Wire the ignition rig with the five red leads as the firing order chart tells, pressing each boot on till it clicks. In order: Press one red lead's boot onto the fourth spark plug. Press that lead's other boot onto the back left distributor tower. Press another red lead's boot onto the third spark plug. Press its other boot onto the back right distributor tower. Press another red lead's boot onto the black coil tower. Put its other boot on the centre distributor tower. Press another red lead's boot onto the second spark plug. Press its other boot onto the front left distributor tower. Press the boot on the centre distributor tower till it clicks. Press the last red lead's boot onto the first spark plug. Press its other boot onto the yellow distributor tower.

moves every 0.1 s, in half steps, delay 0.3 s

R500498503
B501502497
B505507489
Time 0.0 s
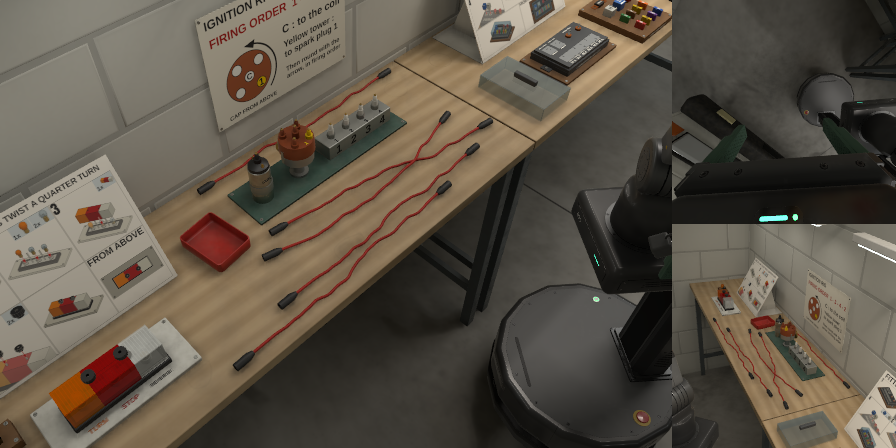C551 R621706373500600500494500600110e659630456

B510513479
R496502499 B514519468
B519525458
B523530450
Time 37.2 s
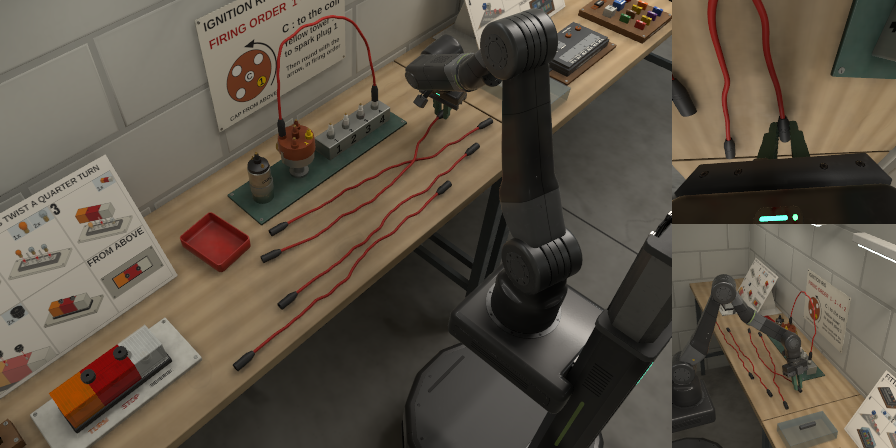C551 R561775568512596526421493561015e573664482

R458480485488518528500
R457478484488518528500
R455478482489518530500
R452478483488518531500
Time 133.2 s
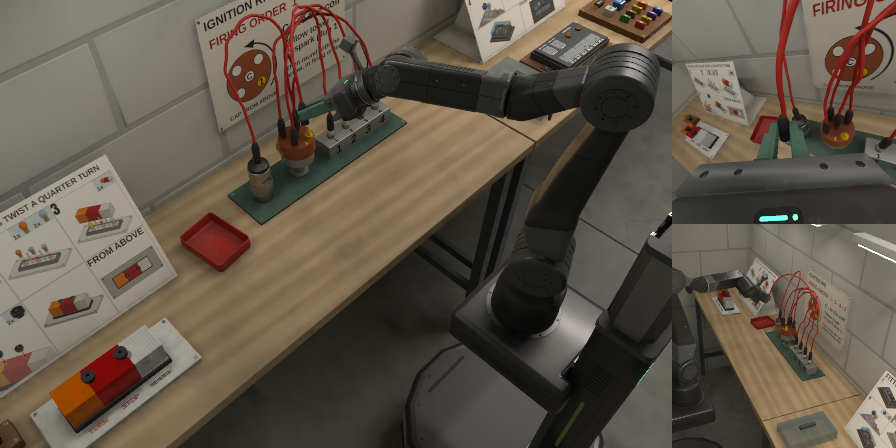C551 R476710496415551514529521593015e599652436

R497576559517502508500
R489574543512502504500
R489560524
R490540510502500501500
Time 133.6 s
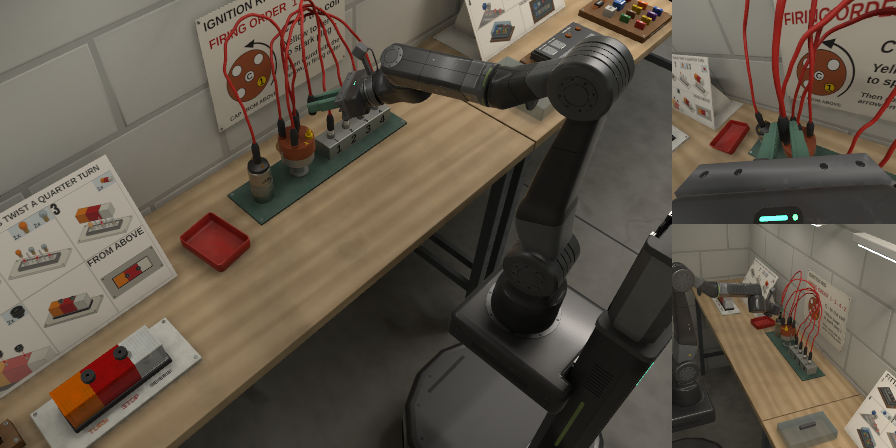C551 R479723516412541523527505596015e589653444

R493520502502500501500
hold
hold
hold
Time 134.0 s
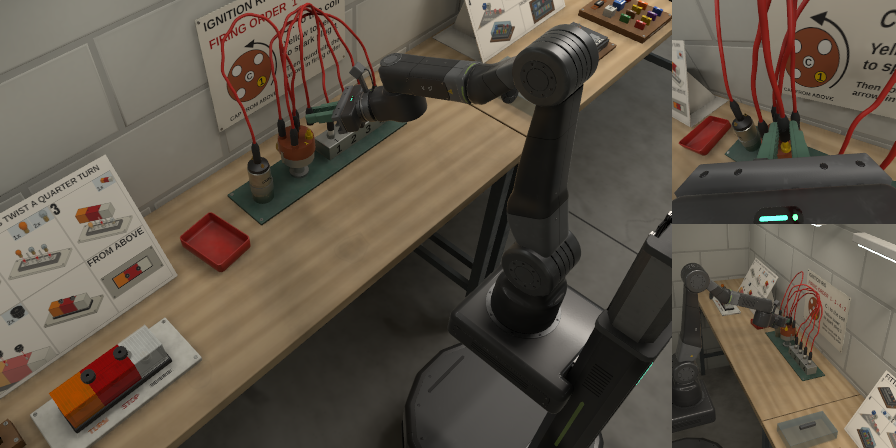C551 R476736522411538526528500596015e579654454

R501498498
hold
R500498497
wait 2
R501498498
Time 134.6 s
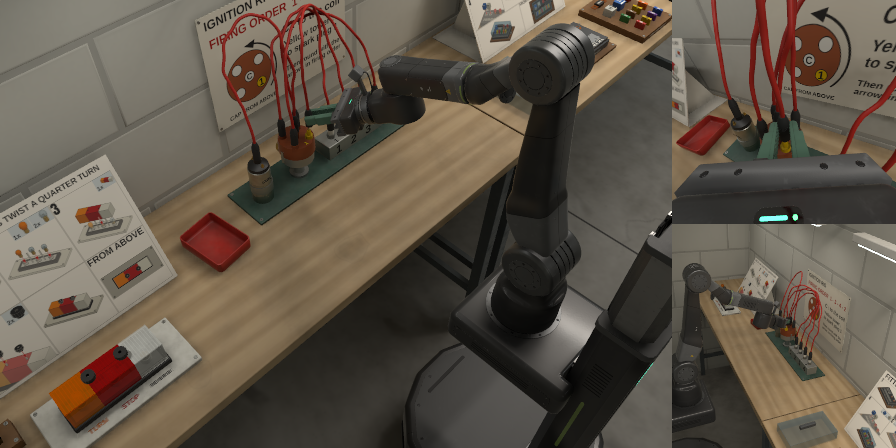C551 R476737523411537526528500596015e579655454

hold
R501500498
R500506500498500499500
R497512500
R498518499
R501522498
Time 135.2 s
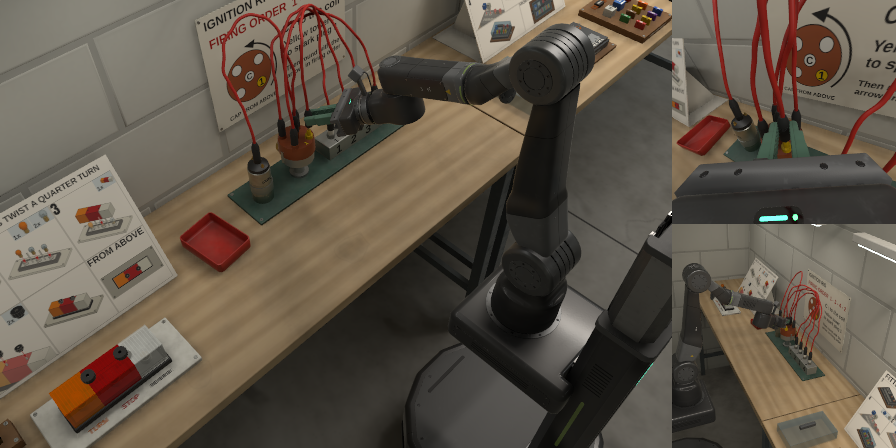C551 R476737522411538526528500596015e579655454

R503526500
R503532500
R501538498
R501546498
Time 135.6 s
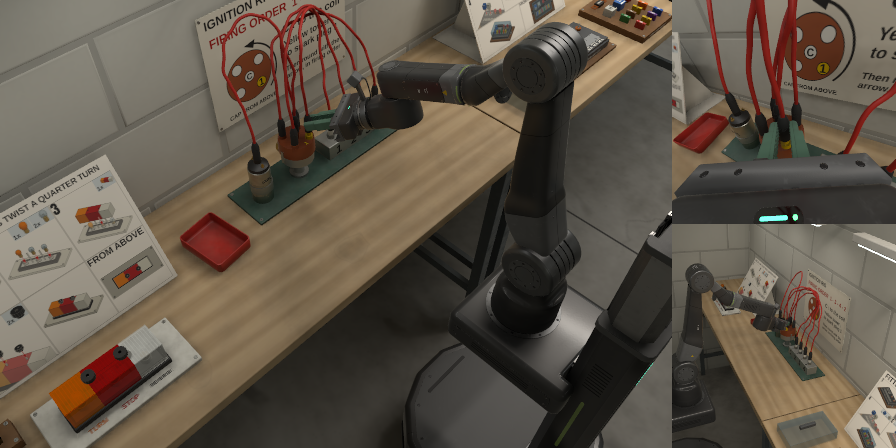C551 R475741522411538526528500596015e577655457

R501542498498500493500
R500538500
R500524500
R500510500
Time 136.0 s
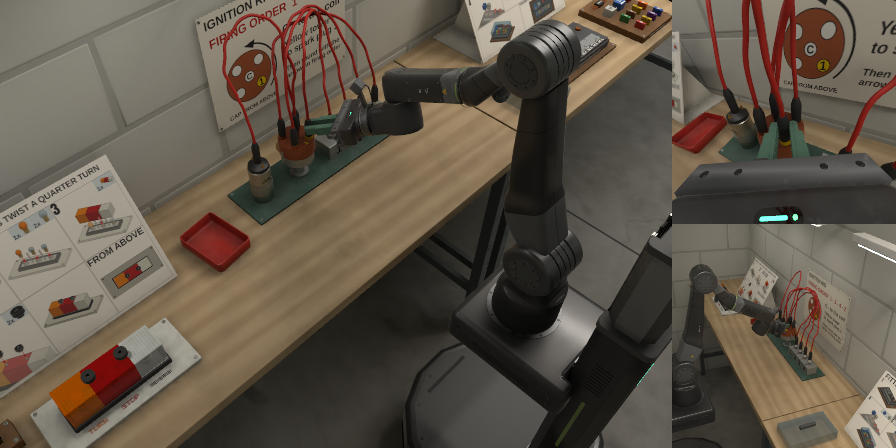C551 R476744522410534527528500596015e575656460

R501502498
R501496498
R503494500
hold
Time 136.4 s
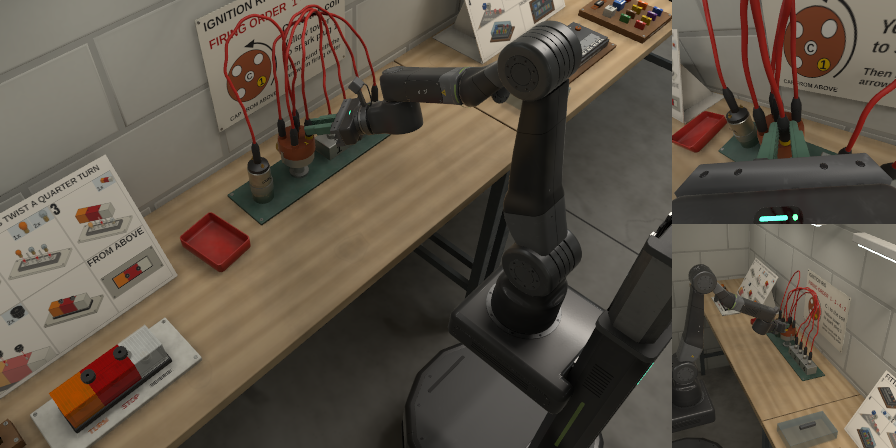C551 R475744522411536526528500596015e575656459

hold
R503494500500500500510
hold
hold
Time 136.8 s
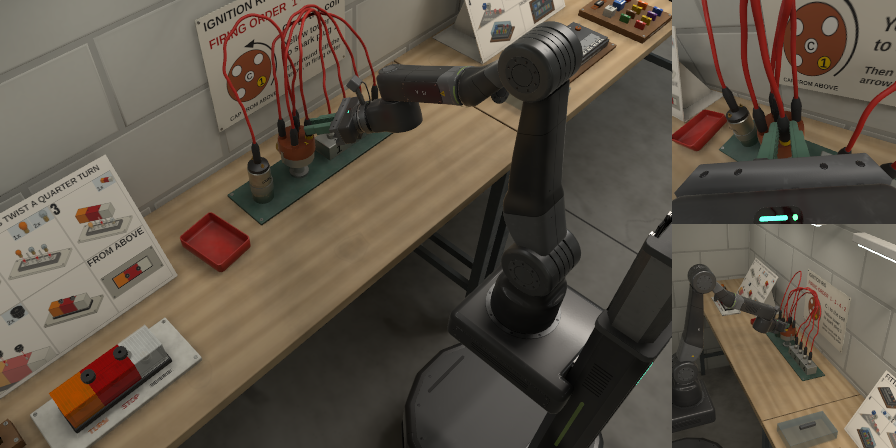C551 R475744522412539526528500596015e576656458

hold
hold
R515494494
R533482488500500500540
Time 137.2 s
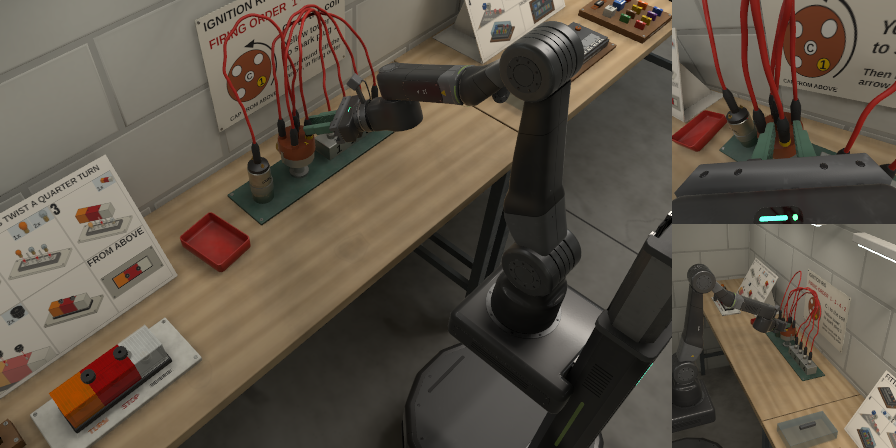C551 R476743523411539526528500596025e576656458

R553468481500500500540
R566460478500500500523
R571452478
R574446477
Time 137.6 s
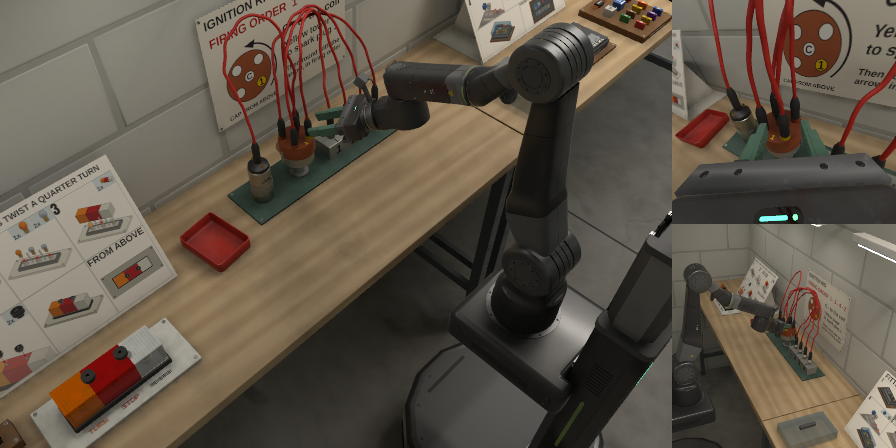C551 R479741522412539526528500596047e579655455

R571444478
R566448478
R554458484
R537470489
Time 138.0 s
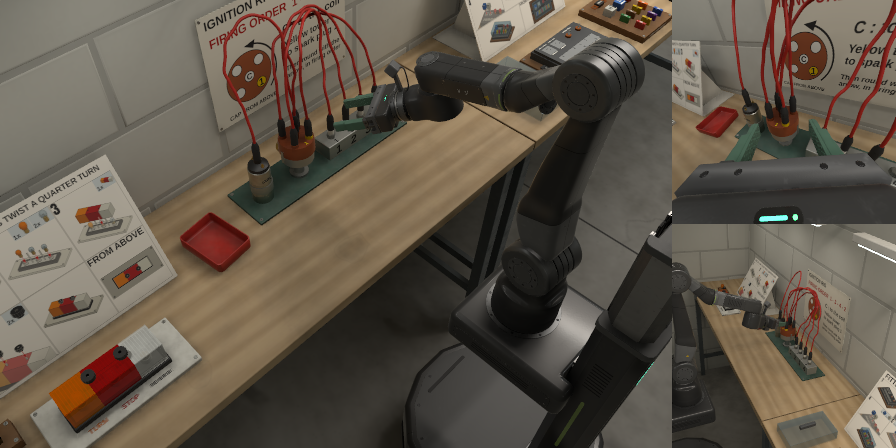C551 R497729516411538526528500596070e593652441

R519484495
R507494498
hold
hold
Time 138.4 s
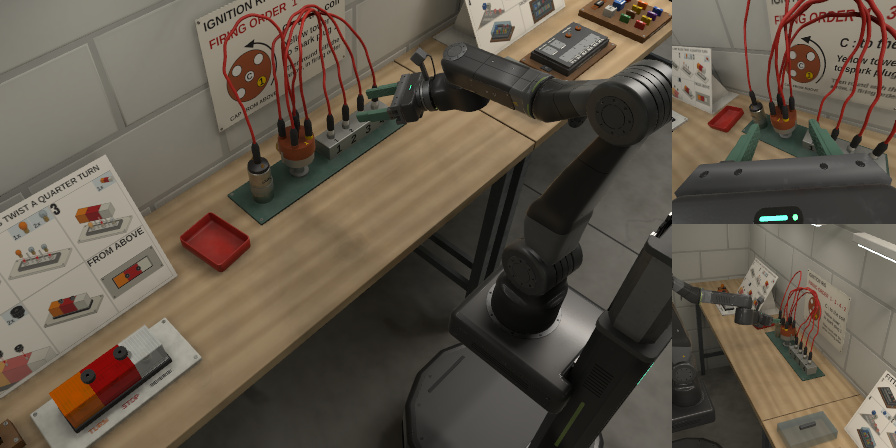C551 R507721513411539526528500596070e603653428

hold
hold
R499500502
hold
R499500502
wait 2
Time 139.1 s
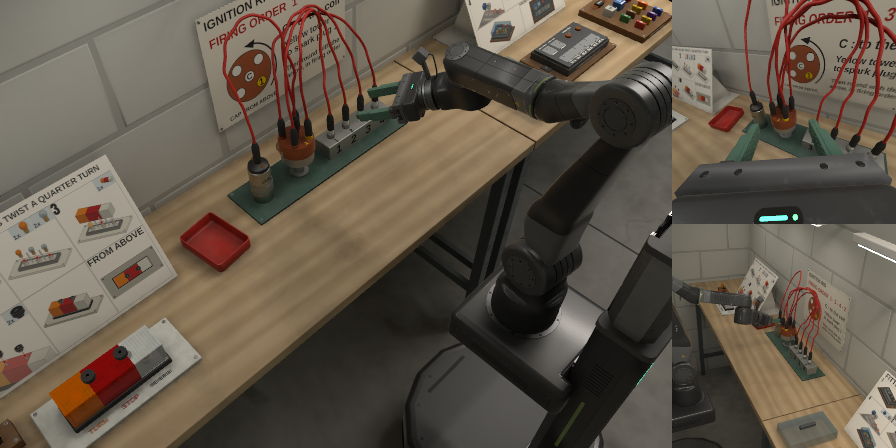C551 R507721513412539526528500596070e603653427

hold
hold
hold
hold
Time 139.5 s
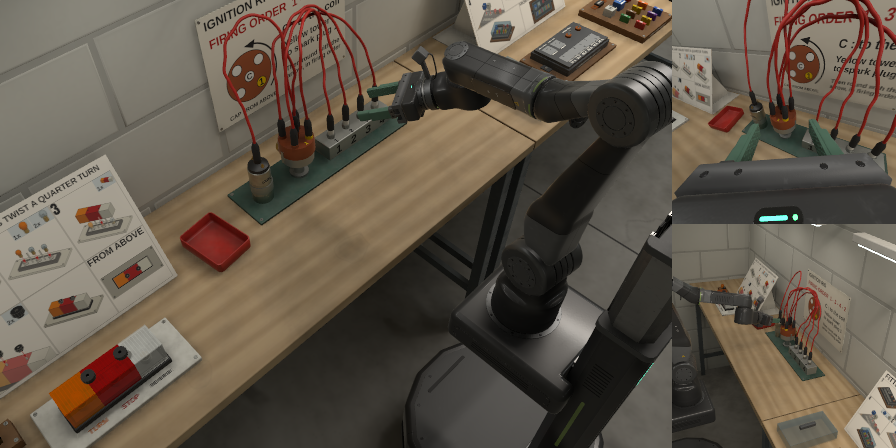C551 R507721513412539526528500596070e603653427

hold
hold
hold
hold
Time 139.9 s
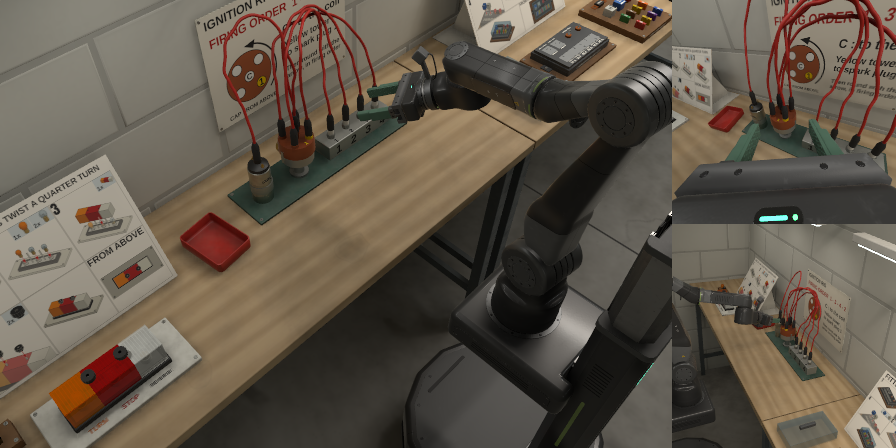C551 R507721513412539526528500596070e603653427

done
